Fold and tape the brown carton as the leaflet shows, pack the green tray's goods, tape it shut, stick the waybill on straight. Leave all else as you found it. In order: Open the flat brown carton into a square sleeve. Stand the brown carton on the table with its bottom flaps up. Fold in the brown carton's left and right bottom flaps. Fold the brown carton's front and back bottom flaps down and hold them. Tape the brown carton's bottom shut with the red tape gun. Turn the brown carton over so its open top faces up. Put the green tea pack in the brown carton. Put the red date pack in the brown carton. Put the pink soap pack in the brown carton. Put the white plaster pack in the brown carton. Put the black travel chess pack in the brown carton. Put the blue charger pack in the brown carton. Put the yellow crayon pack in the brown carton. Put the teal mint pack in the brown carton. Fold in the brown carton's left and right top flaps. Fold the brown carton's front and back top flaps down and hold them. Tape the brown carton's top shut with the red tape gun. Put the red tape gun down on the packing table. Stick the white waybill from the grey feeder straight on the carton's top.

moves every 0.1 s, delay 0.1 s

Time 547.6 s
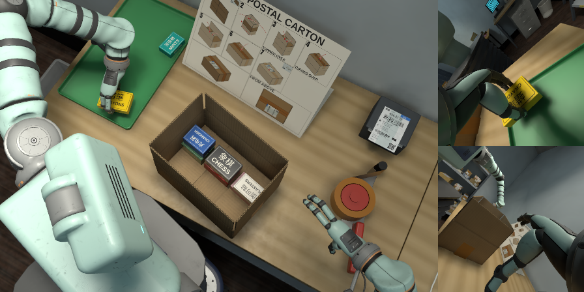C569 R555761302460582542454443567080t513469588i518610590m504611591e555737204 L427793396500600500523500597054t513493605i518426605m503427605e386700398

L510478493500483500500
L512481494500482500500
L513482494500482500500
L512482493500482500500
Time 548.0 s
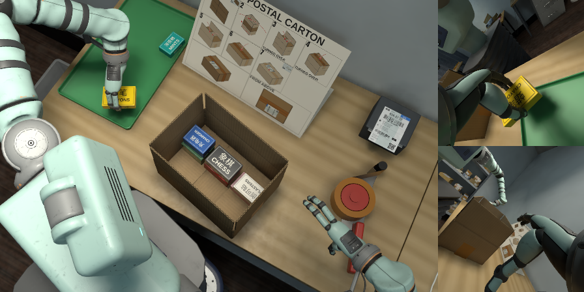C569 R555761302460581542454443567080t513469588i518610590m504611591e555737204 L432785393499600501496499600054t513493605i518426605m503427605e382696395

L511482493500482500500
L512482493500482500500
L512482493500482501500
L512482494500482501500
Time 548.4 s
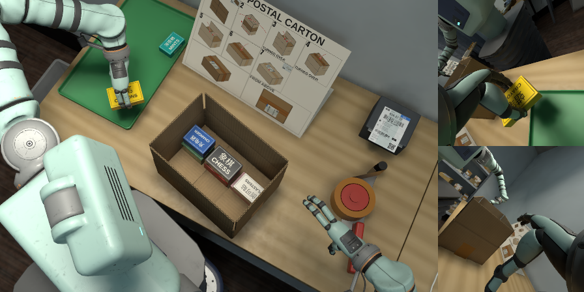C569 R555761302460581542454443567080t513469588i518610590m504611591e555737204 L438777391498600501468498595054t513493605i518426605m503427605e377694393

L512482494500482500500
L512481493500482500500
L511482493500482500500
L512482493500481500500
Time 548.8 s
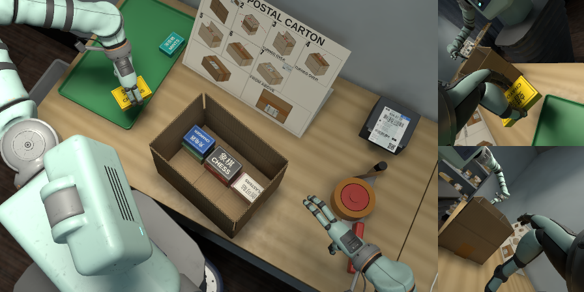C569 R555761302460581542454443567080t513469588i518610590m504611591e555737204 L443770388497600501443498582054t513493605i518426605m503427605e373692389

L512482493500481500500
L512481493500482500500
L512481493500482500500
L511482493500482500500
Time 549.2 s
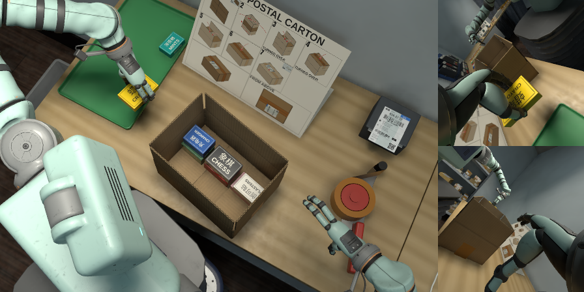C569 R555761302460581542454443567080t513469588i518610590m504611591e555737204 L449762385496600500422497563054t513493605i518426605m503427605e369690387

L511482494500482500500
L512482493500482500500
L513482493501482500500
L513483492500482500500
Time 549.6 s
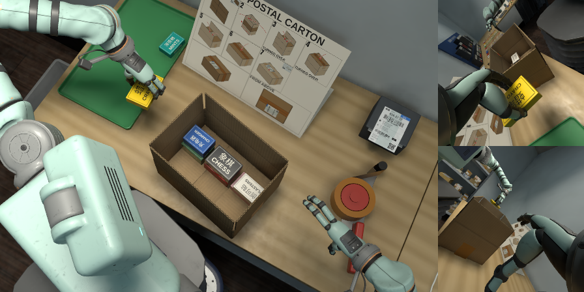C569 R555761302460581542454443567080t513469588i518610590m504611591e555737204 L455755383496600500408496539054t513493605i518426605m503427605e367689385

L513485491500483500500t499489499i501504500
L508491494500489500500
hold
hold
